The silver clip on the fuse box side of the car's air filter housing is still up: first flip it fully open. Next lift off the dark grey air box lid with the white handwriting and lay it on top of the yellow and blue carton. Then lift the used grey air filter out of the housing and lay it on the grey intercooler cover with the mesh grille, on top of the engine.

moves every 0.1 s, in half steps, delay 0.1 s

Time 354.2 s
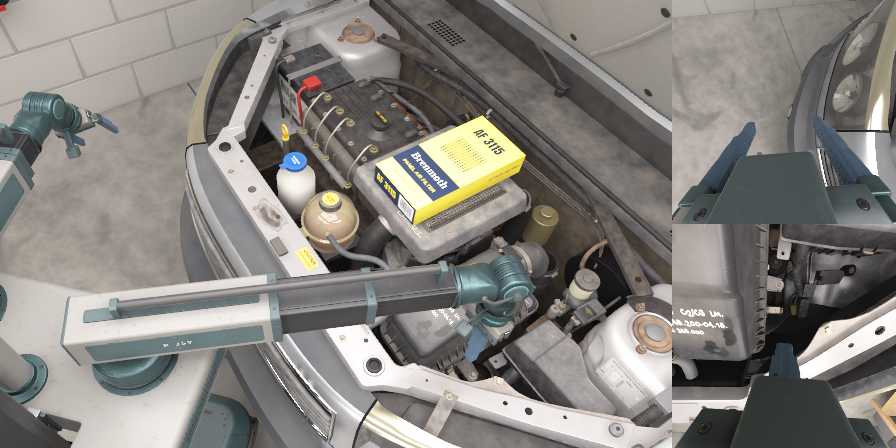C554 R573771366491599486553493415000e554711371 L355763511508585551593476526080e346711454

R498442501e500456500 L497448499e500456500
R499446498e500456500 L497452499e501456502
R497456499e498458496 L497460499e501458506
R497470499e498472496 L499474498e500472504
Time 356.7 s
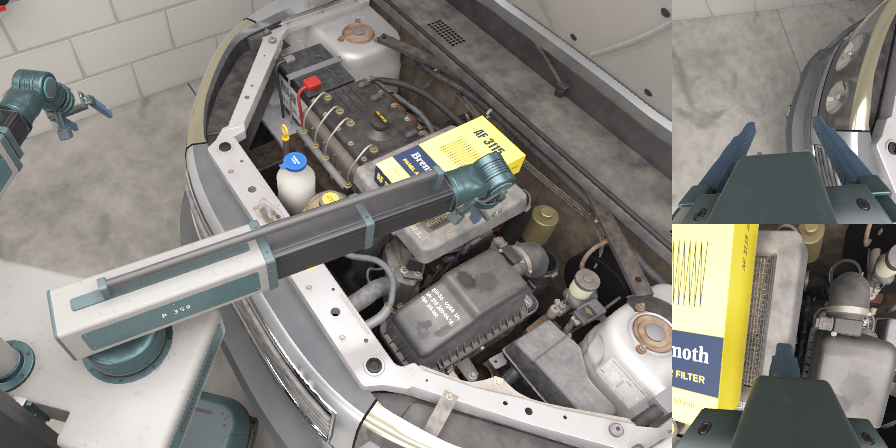C554 R583757443511595530555520419000e554697414 L355751511508586550593476527080e346697455

R482496552
R484496538
R485496528
R486496521
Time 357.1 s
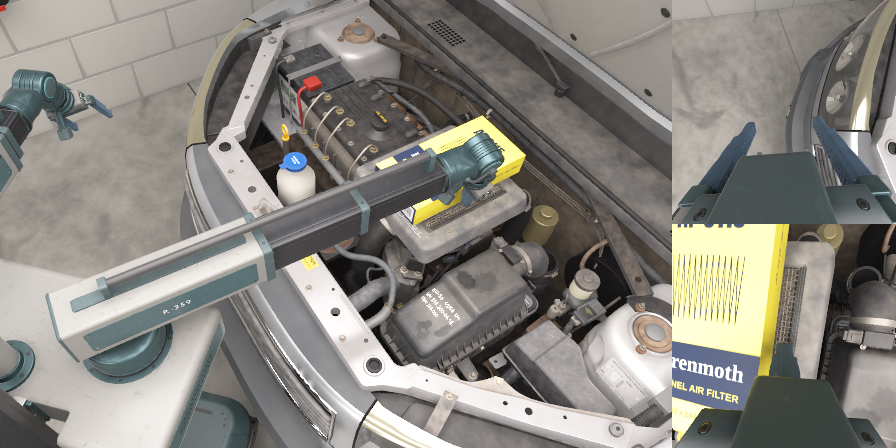C554 R579757455511595530555520419000e551697425 L355751511508586550593476527080e346697455

R484496522
R482496523
R484496522
R486496521
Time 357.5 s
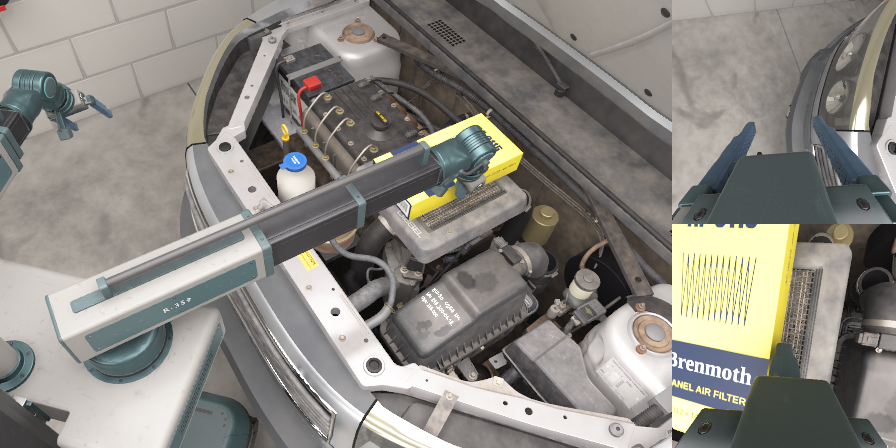C554 R576757460511595530555520419000e548697428 L355751511508586550593476527080e346697455

R486496521
R487496518
R489496513
hold
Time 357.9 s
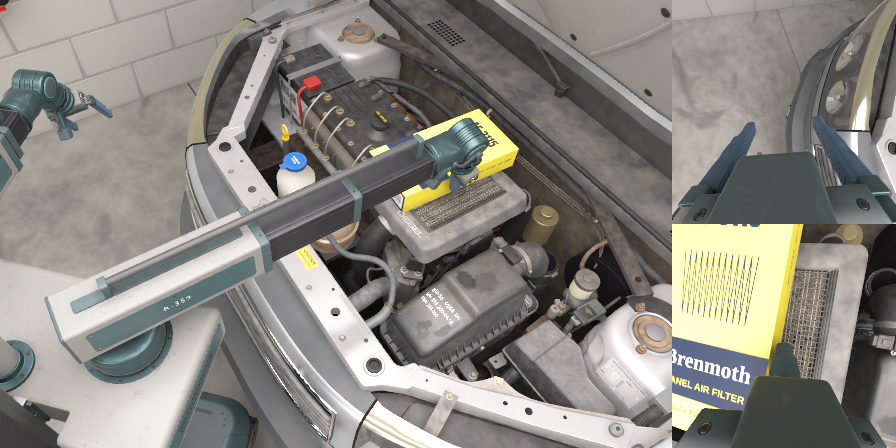C554 R574757464511595530555520419000e546697432 L355751511508586550593476527080e346697455

R496496500
hold
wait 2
R513498482498502501500
R532500465494506501540
